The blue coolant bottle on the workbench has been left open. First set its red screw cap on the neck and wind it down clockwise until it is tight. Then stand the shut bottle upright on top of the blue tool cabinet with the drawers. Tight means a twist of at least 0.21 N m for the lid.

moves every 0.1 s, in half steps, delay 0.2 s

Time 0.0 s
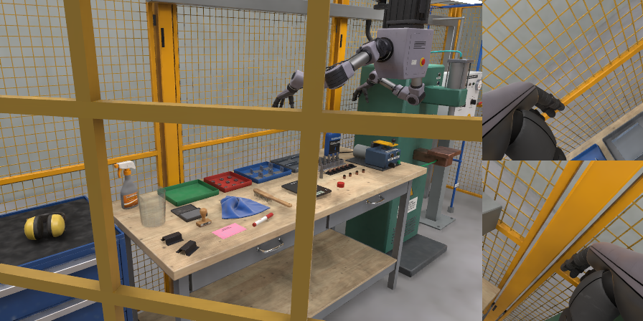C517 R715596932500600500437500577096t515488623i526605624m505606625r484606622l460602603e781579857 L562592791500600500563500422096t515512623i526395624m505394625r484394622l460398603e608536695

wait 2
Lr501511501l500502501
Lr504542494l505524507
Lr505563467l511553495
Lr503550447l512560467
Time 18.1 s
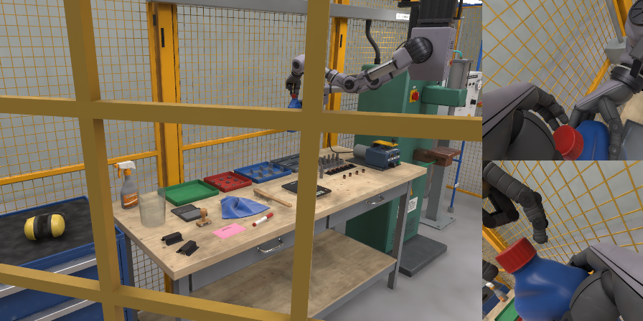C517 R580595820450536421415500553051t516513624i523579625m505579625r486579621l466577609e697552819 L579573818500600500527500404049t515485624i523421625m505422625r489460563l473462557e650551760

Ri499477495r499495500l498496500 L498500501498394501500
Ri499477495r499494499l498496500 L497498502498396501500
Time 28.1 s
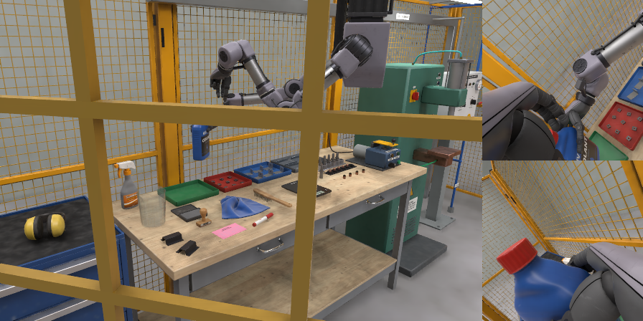C517 R450595672481536409402500521051t515513624i523579626m505579625r486579622l466578609e561553712 L477554654492599509533511406049t515485624i523422625m505421625r489460566l473462559e543564622

Ri500478496r499495500l496496500 B515511507
Ri500478496r499495500l496496500 B521517510
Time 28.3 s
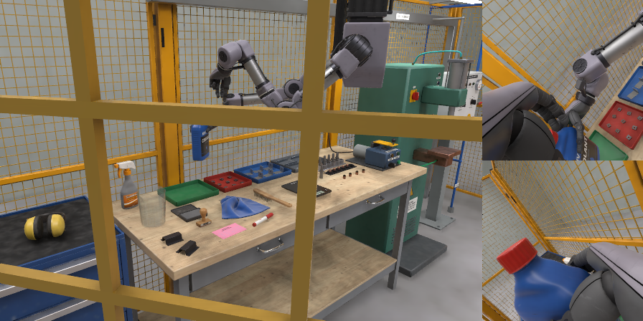C517 R450595671481536409402500521051t516513624i523579626m505579625r486579621l466577609e560553712 L477554654493599509533511406049t515485624i523422625m505421625r489460566l473462559e543564621

Ri500478496r499495499l496495500 B527522513
Ri500478496r499495499l496495500 B532526515
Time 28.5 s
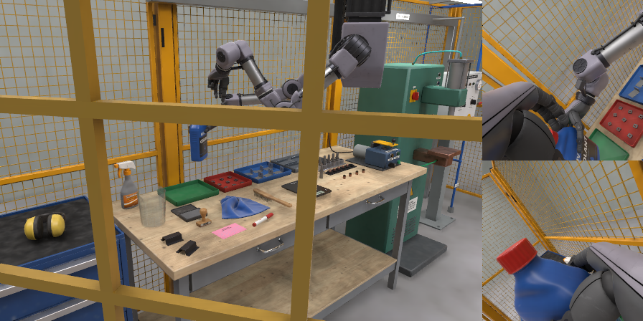C517 R447595669482536409402500520051t516513624i523579626m505579625r486579622l465578609e557553710 L474554651492599509534511407049t515485624i523422625m505421625r489460566l473462559e540564619

Ri500478496r499495499l496495500 B537530517
Ri500478496r499495500l496495500 B541533519
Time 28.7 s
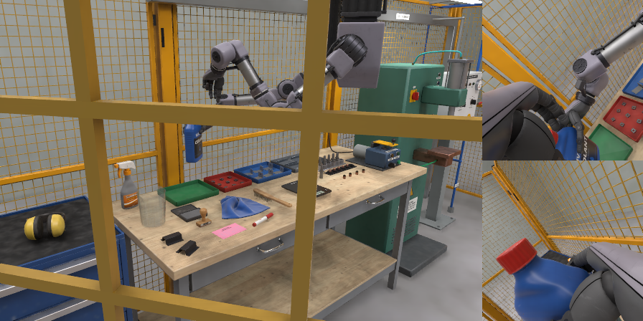C517 R441595663483536408402500518051t516513624i523579626m505579625r486579622l466578609e550553706 L469554646492599509535511407049t515485624i523422625m505421625r489460566l473462559e535564615

Ri500478496r499495500l496495501 B546537522
Ri500478496r499495499l496495501 B549539523
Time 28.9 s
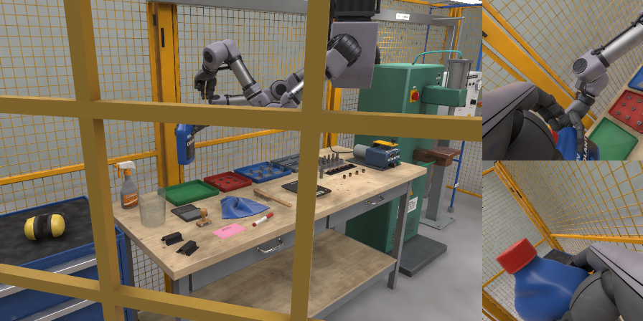C517 R433595654485536408401500516051t516513624i523579626m505579625r486579622l466577609e540553700 L460554638492599509538511408049t515485624i523422625m505421625r489460566l473462559e528564608

Ri500478496r499495499l496495500 B552542524
Rt504544485i500478496r499495499l495497500 B556545526
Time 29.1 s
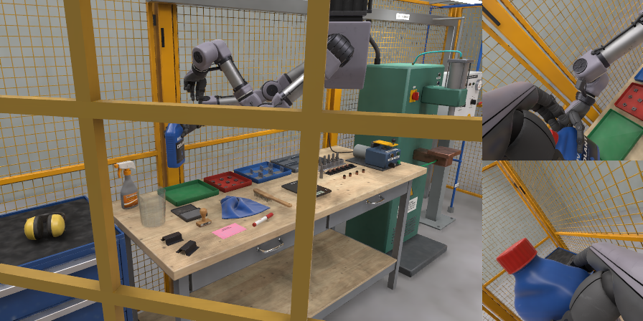C517 R422595642488536407401500513051t516513624i523579626m505579625r486579622l466577609e529553692 L451554627492599509541511409049t515485624i523422625m505421625r489460566l473462559e519564600

Ri500478496r499495499l495497500 B556546527
Ri500478496r499495499l496496500 B557547528
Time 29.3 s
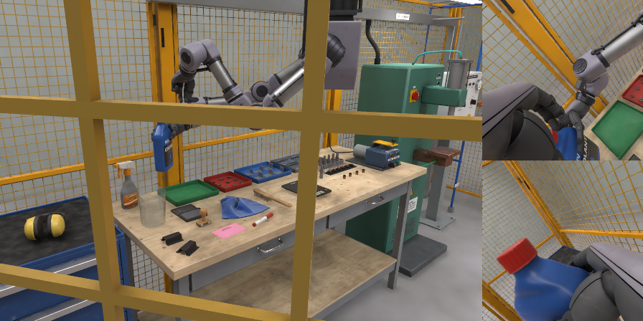C517 R411596630492536407400500509051t516513624i523579626m505579625r486579622l466577609e515553682 L440554615492599508544511411049t515485624i523422625m505421625r489460566l473462559e509564590

Ri500479496r498495500l496495500 B558548528
Ri500479496r498495500l496495500 B559548528
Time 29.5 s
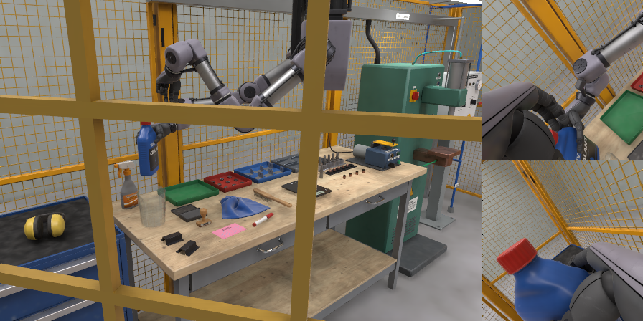C517 R399595614495536407400500505051t515513624i523579626m505579625r486579622l465578609e501553672 L428554601491599508547511413049t515485624i523422625m505421625r489460566l473462559e499564579

Ri500479496r498495500l496495500 B558547527
Ri500479496r498495499l496495500 B557546527
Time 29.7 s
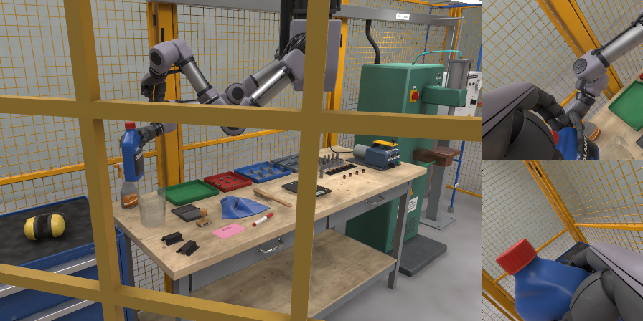C517 R387595598499536407400500501051t515513624i523579626m505579625r486579621l465578609e487553659 L417554586491599508551511415049t515485624i523422625m505421625r489460566l473462559e488564567

Ri500479496r498495499l496495501 B554544526
Ri500479496r498495499l496494501 B552542525
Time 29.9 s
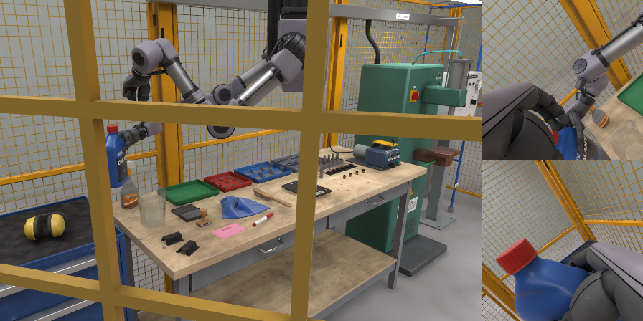C517 R376595582503536407400500497051t515513624i523579626m505579625r486579622l465578609e474553647 L406554571491599507554511417049t515485624i523422625m505421625r489460566l473462559e478564555

Ri500479496r498495500l496495500 B547539523
Ri500479496r498495500l495496500 B544536521
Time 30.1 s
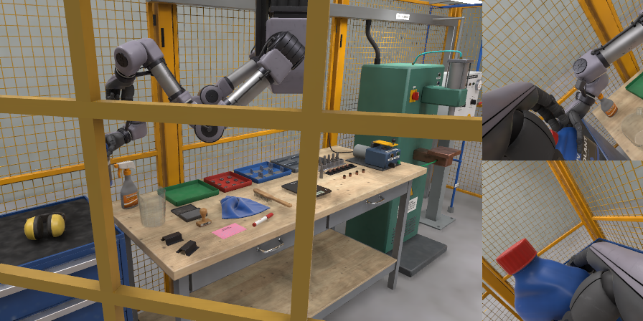C517 R366595566506536407400500493051t515513624i523579626m505579625r486579622l465578609e461553635 L397554556490599507557511419049t515485624i523422625m505421625r489460566l473462559e469564543

Ri500479496r498495499l495496500 B541533519
Rt506543486i500479496r498495499l495495500 B536529517
